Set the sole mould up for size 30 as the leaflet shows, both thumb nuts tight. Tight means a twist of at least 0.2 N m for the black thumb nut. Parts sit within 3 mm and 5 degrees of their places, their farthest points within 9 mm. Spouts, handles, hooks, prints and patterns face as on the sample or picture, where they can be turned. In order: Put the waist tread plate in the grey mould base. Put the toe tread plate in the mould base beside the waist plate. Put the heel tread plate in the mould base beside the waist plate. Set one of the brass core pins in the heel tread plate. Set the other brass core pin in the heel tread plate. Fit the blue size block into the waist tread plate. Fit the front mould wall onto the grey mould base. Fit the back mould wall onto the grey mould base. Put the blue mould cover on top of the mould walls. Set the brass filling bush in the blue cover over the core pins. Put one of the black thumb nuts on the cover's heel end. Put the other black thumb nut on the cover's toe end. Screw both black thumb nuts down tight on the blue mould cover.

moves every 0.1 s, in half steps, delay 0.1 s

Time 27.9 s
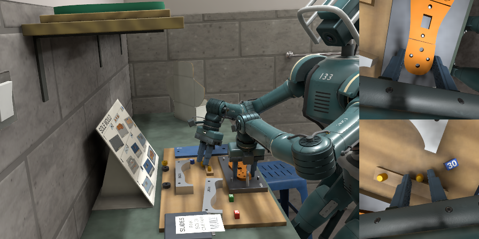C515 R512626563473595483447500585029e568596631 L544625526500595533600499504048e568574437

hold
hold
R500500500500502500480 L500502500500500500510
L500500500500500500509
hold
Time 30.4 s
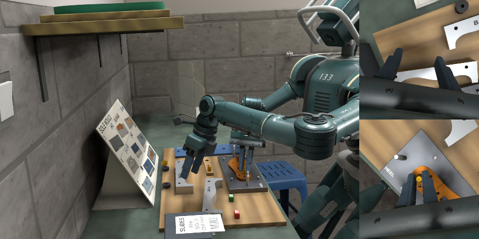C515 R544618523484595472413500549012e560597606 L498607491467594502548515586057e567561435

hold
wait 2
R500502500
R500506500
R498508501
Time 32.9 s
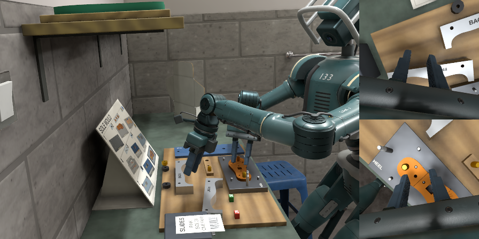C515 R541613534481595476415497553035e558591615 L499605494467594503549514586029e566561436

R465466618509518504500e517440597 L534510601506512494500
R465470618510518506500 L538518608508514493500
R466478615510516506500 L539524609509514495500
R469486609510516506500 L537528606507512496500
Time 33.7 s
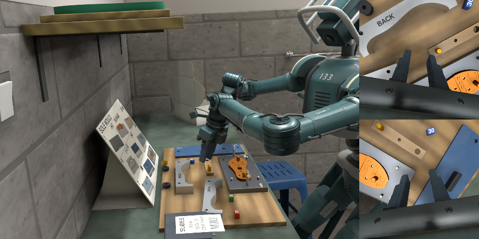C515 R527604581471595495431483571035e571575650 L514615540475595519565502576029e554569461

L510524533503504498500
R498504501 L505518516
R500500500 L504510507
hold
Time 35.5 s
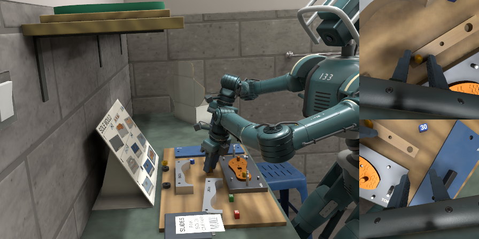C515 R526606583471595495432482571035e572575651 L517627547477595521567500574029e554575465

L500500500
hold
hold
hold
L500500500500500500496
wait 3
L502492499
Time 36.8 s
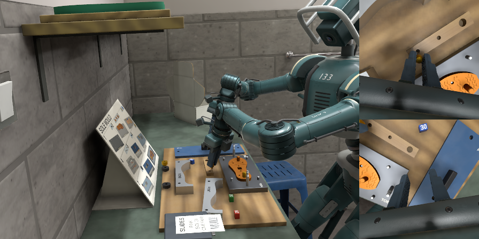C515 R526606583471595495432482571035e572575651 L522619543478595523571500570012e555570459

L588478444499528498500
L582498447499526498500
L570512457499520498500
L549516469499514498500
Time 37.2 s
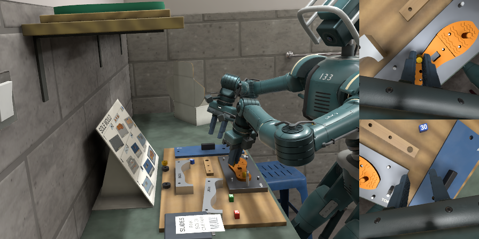C515 R526606583471595495431482571035e572575651 L540617532482595526583500556012e562570444

L529516483500510500500
L514512492
L505506497
hold
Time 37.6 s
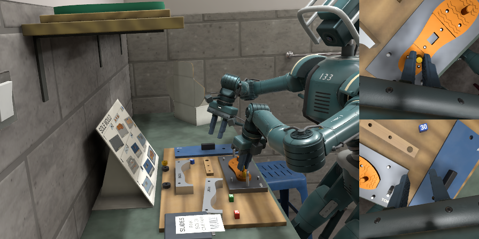C515 R526606583471595495432482571035e572575651 L544620530484595527585500552012e564571441

hold
L500504500
L498506501500502500500
L498508501
L500508500
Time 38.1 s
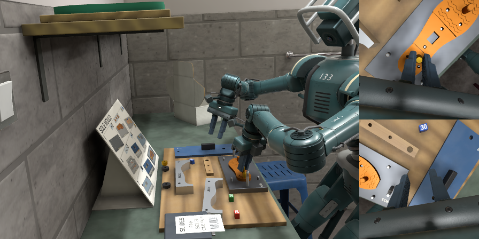C515 R526606583471595495432482571035e572575651 L544621530484595527586500551012e564572441

L500508500
L500508500
L500508500
L500508500
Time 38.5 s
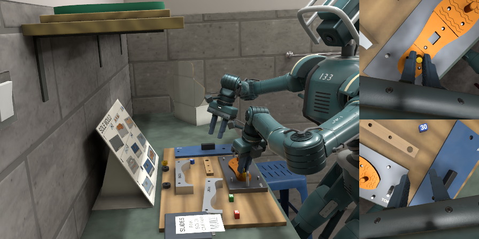C515 R526606583471595495432482571035e572575651 L544623530484595527586500551012e564573441

hold
hold
R495500499502500499500 L500502500500500500540
R488498495502500496500 L500500500
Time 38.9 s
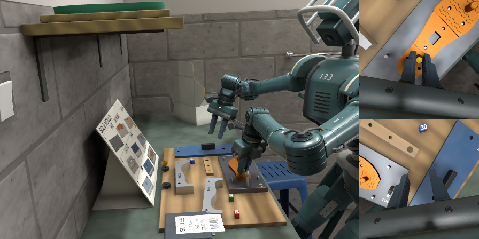C515 R526606582471596496431482571035e572575650 L544623530484595527586500551015e565573441

R476504491502500492500
R468512489502498487500 L499496498500498500500
R464520486502498487500 L495488496501492497500
R461524486502500487500 L490478492500482493500
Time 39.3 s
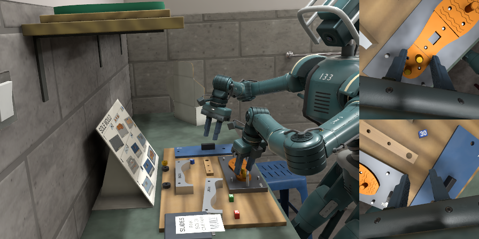C515 R521607580478597497430486570035e568575646 L544622530484595527585500553046e565573441

R461524486504500486500 L482474481501460486500
R461526486504498486500 L474476471502440480500
R461528486502498487500 L468480465503428477500
R461528486502498487500 L464484463502420476500e501488495
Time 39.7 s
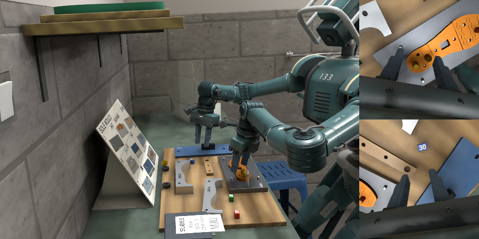C515 R511614577490599498428494569035e561576635 L538617524487597522554488583052e565571439

R464528486502498487500 L464488463500418477500e500488496
R468526489501498490500 L464492463499418479500e499490498
R474524492500500493500 L464494463500418481500
R483520494501500495500 L464494463499418482500
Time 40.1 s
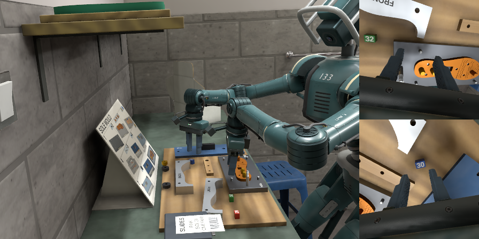C515 R504619574498600499427499568035e557577629 L531615516491598516500484599052e565569439

R491516496 L464498463497418483500
R494510497 L464502463495418484500
R497506499500500500500 L464504463495416487500
L465504465496418489500
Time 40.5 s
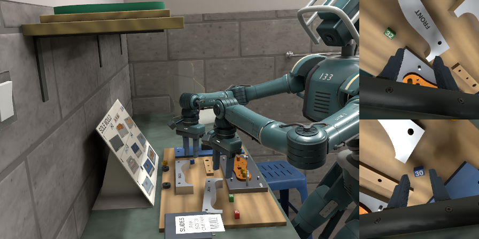C515 R502622573500600500427500568035e556577625 L523614508496599509440490579052e565568439

L465508465494420490500
L467512468492426491500
L475516473494438494500
L481518479495452496500
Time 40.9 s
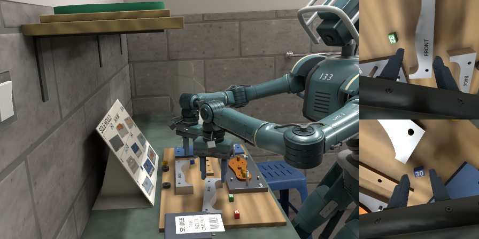C515 R502622573500600500427500568035e556577625 L516616501500600503405499532052e563569441

L486518485496470498500
L493518492497484499500
L499512498
hold
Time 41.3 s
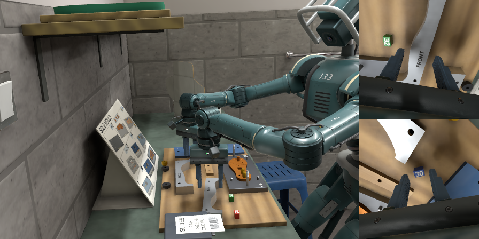C515 R502622573500600500427500568035e556577625 L514620498501600500401501512052e563570442

hold
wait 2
R500504500
R500510500
R500516500
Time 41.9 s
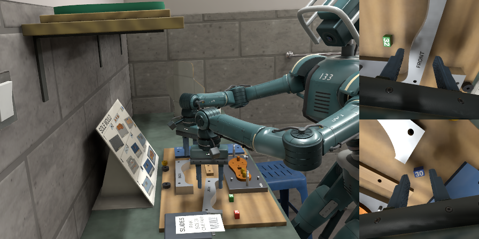C515 R502622573500600500427500568035e556577625 L514620498501600500401501512052e563570442

R500518500
R500516500
R500512500
R500508500
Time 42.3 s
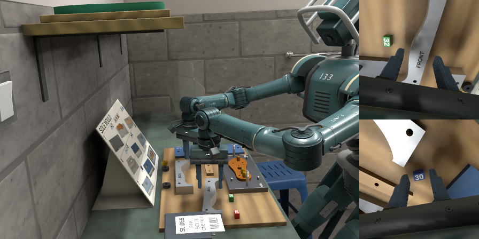C515 R502626573500600500427500568035e556579625 L514620498501600500401501512052e563570442

hold
hold
hold
R500500500499500498478
hold
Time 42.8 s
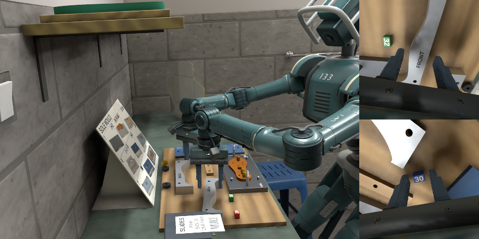C515 R502627573500600500427500568035e556579625 L514620498501600500401501512052e563570442

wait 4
R500500500500500500495
hold
hold
hold
R503494498
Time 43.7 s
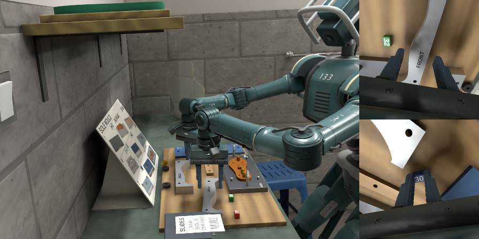C515 R502627573501600499427501568018e556579625 L514620498501600500401501512052e563570442

R508482493500504500500
R524470481500514500500
R548464463500528500500
R566466450500538500500
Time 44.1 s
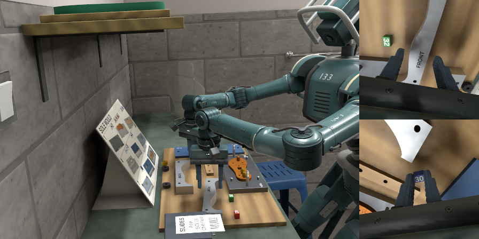C515 R508621569500600499435501576018e556579625 L514620498501600500401501512052e563570442

R577474441500544500500e494490494
R581482436502546499500e489474493
R582486435499546498500e486470488
R581492436499546498500e487482478
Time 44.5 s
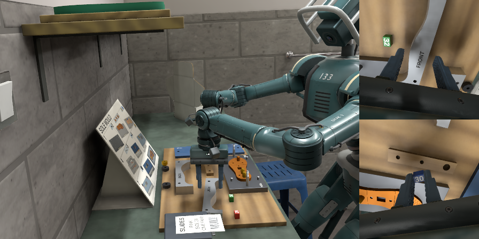C515 R523617557500600500460500592018e555576624 L514620498501600500401501512052e563570442

R577496441499546498500e488496468
R568500446499540498500e487490470
R555508456500532500500e489490474
R538512470500524500500
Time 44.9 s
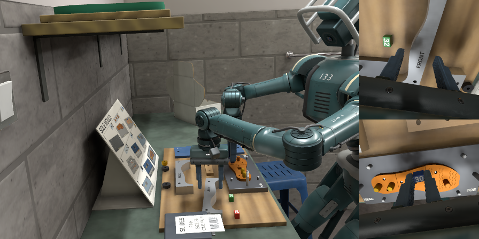C515 R540617544500600500493500600018e552573617 L514620498501600500401501512052e563570442

R522514482499514498500
R509510492499506498500
hold
hold
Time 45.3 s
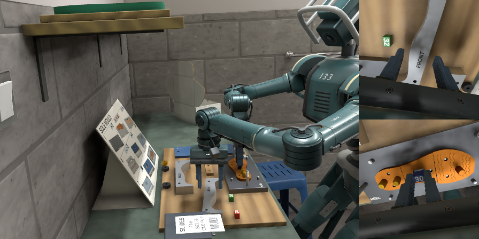C515 R543619541501600500500500600018e552574615 L514620498501600500401501512052e563570442

R500500500
hold
R500502500 L500504500
R500506500 L500512500
R500508500 L498520501
R500510500 L498526501
R500510500 L500526500
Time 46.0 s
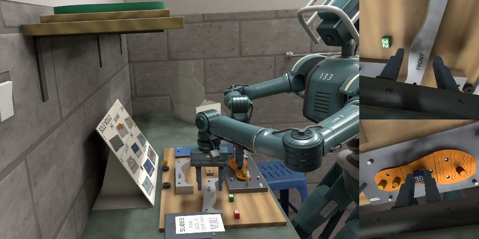C515 R544620541501600500500500600018e552575615 L514623498501600500401501512052e563571442

R500510500 L502522499
R500510500 L500516500
R500508500
R500506500
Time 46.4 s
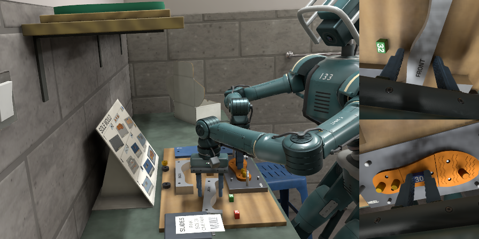C515 R544622541501600500500500600018e552576615 L514628498501600500401501512052e564573442

R500502500
hold
hold
R500500500500500500510 L500500500500500500474
R500500500500500500509
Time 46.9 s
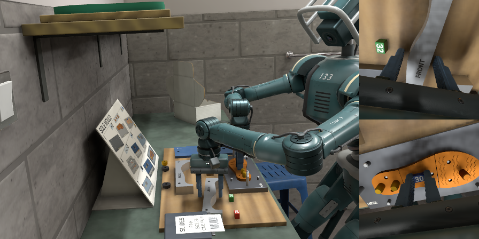C515 R544623541500600500500500600019e552576615 L514628498501600500401501512049e564573442

hold
R500498500
R498486504500494500500
R494474510500484500500 L500496500
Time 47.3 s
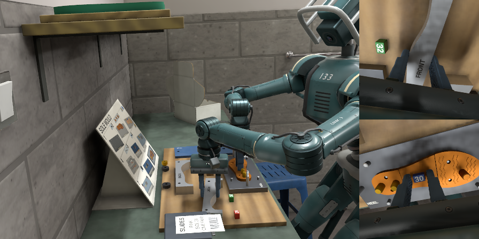C515 R543622542500600500498500600027e552576615 L514628498501600500401501512036e564574442

R492470526500464500500 L500484500
R487470540500444500500 L501464502500504500500
R483472550500430500500 L513444513501526502500
R482480552500424500500 L524434525501552502500
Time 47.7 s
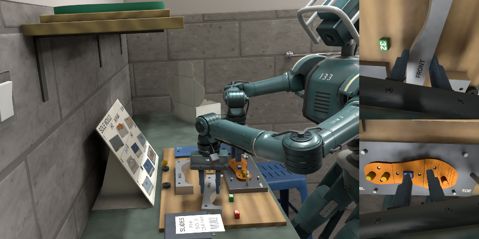C515 R541616548500600500467500594027e552572620 L514623498501600501401501516036e564572442

R482486552500422500500 L534440534498572501500
R480488553500422500500 L538452540498582501500
R481492555500422500500 L540462541500584500500
R481494555500422500500 L539466539500584500500
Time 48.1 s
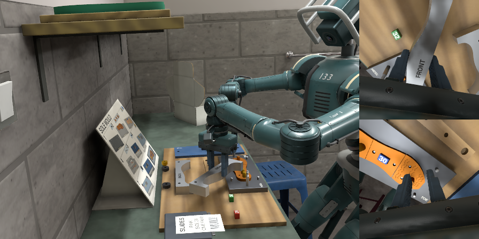C515 R537613560501600500420501560027e556568630 L522612506501600500426500567036e562567443

R483494554500422500500 L540470541500586500500
R483496554501422502500 L540474541500586500500
R480498553501420502500 L539478539500586500500
R480500553500420500500 L539480539500586500500
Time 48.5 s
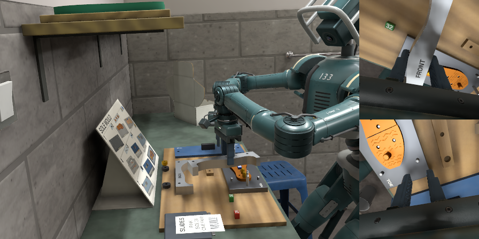C515 R532612573500600500400500496027e562565642 L532606516501600500491500600036e559564447

R480500553500422500500 L540484541500584500500
R481500555500422500500 L540486541500584500500
R481502555500422500500 L542490540501586502500
R482504552500422500500 L539494539501586502500
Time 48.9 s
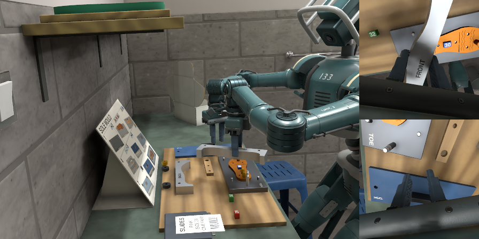C515 R528612585501600499419500441027e567564649 L541603525501600500555499584036e556562453

R482506552501422502500 L539502539500584500500
R480508553501422502500 L539510539500584500500
R482510552502424499500 L539524539500580500500
R485512549502430499500 L535536535500574500500
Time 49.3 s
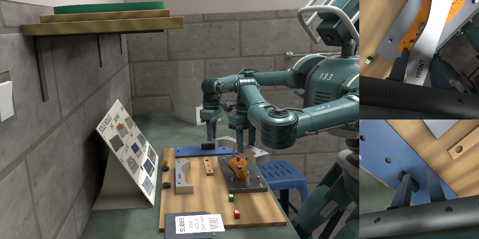C515 R524613596501600499460500409027e571563653 L548605533501600500592499540036e554563459

R488512539500442500500 L525546527501556502500
R490512531500454500500 L516550516503536501500
R493514520501470502500 L509540507502518499500
R494512510501484502500 L504524502
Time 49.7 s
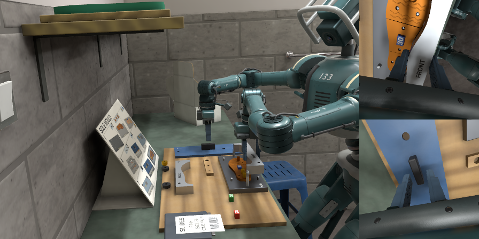C515 R521616604501600500501500400027e575564656 L553617538501600500600499503036e553569464

R498506504500492500500 L501508502
L500500500
R502500499
hold
hold
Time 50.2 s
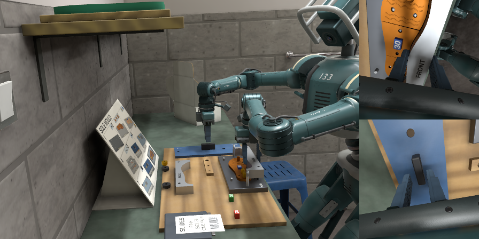C515 R521617605501600500504500400027e575564656 L554619538501600500600499503036e554570464

hold
L500500500500502500500
L500504500
L500506500
L501508502
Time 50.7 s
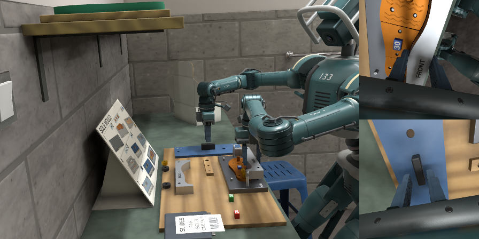C515 R521617605501600500504500400027e575564656 L553620538501600499600499502036e554570464

L500508500
L500510500
L500510500
L500512500
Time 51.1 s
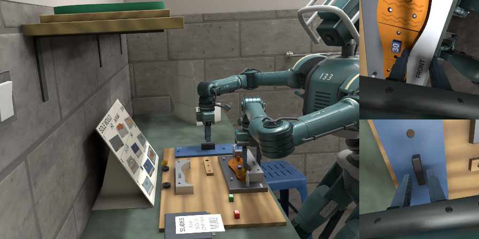C515 R521617605501600500504500400027e575564656 L554622538501600499600499502036e554572464

L500512500
L500510500
hold
hold
L500504500500500500510
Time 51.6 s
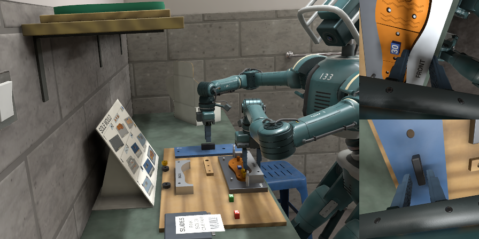C515 R521617605501600500504500400027e575564656 L554624538501600500600499502036e554572464

L500500500500500500506
hold
L500494500
L500484500
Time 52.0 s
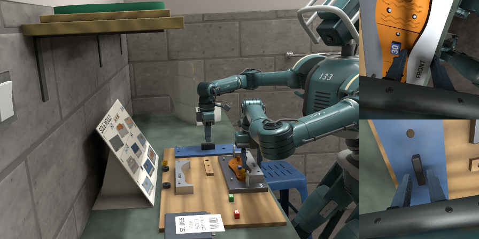C515 R521617605501600500504500400027e575564656 L553624539501600500600499502042e554572464

L495472499
L468462498505500501500
L436460498510500501500
L409470496513500499500
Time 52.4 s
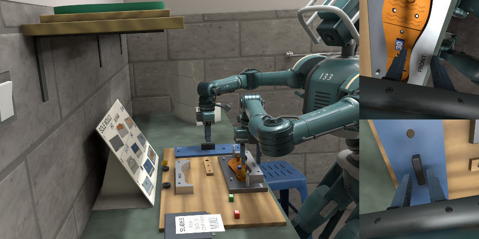C515 R521617605501600500504500400027e575564656 L549617538500600503600500502042e554568462

L396484496516500500500
L390492495519500500500
L389498493519500500500
L389504493517500502500
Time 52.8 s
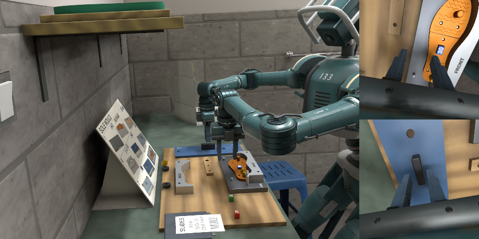C515 R521617605501600500504500400027e575564656 L526613537501599515600499502042e554568460

L390506495517500502500
L394510497517500502500
L403514497517500502500
L419516497513500502500
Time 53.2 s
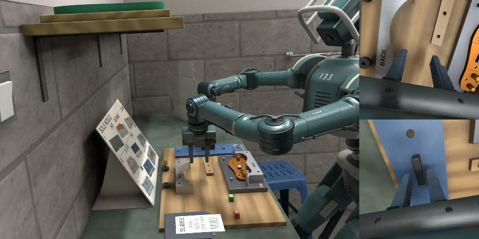C515 R521617605501600500504500400027e575564656 L505614536501596527600499502042e553569464

L439518499508500502500
L463518501505500501500
L482518501503500501500
L493510500
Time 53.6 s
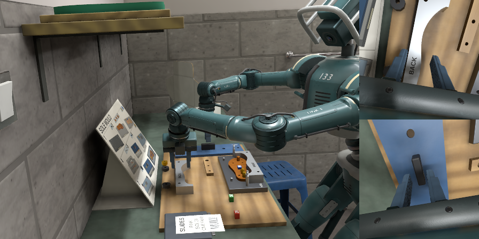C515 R521617605501600500504500400027e575564656 L491618535500594534600499502042e552570473

L498504501
hold
hold
hold
hold
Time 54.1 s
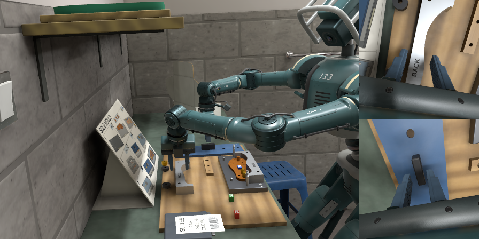C515 R521617605501600500504500400027e575564656 L490619535500594534600499502042e552570473

L500508500
L500518500
L500524500
L500524500
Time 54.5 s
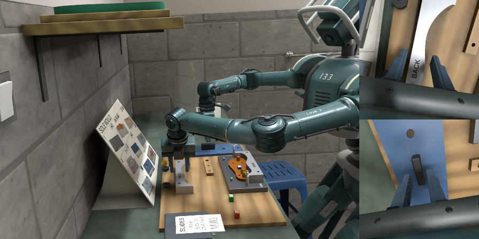C515 R521617605501600500504500400027e575564656 L490622535500594534600499502042e552571473

L500524500
L500520500
L500512500
hold
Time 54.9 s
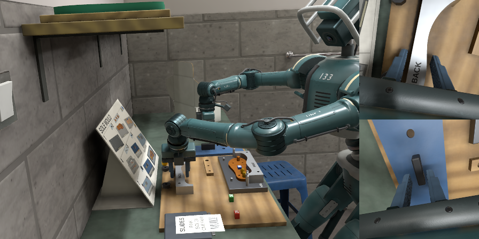C515 R521617605501600500504500400027e575564656 L490627535500594534600499502042e552573474

hold
hold
L500498500500500500477
hold
hold
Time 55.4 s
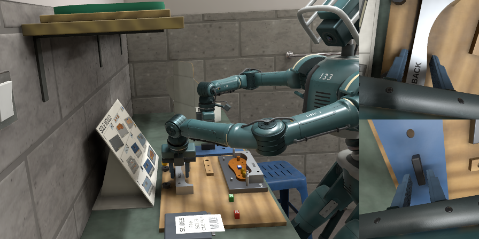C515 R521617605501600500504500400027e575564656 L490627535500594534600499502035e552573474

hold
hold
hold
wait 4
L504494500
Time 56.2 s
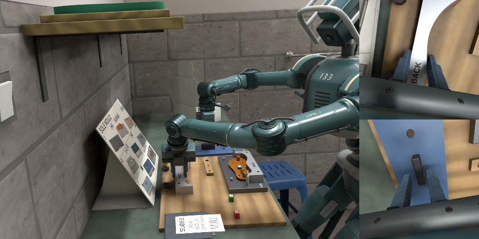C515 R521617605501600500504500400027e575564656 L490627535500594534600500502028e552573474

L514484501
L536470506
L564458511
L588454511
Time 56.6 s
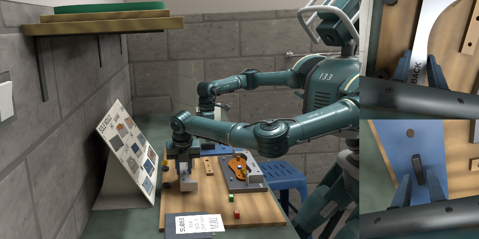C515 R521617605501600500504500400027e575564656 L498622536500594534600500502028e554573467

L599456511
L602462512502500499500
L600470513
L589478513
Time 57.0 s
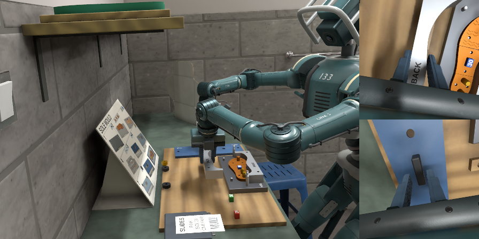C515 R521617605501600500504500400027e575564656 L517615539499594534600500502028e556572457

L573486510
L553496508
L531502505
L514504504
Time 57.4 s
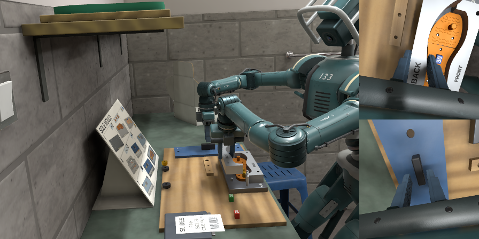C515 R521617605501600500504500400027e575564656 L532613541500594534600500502028e558573452

L505500501
hold
R500500500
hold
R500506500500500500504 L500498500500498500500
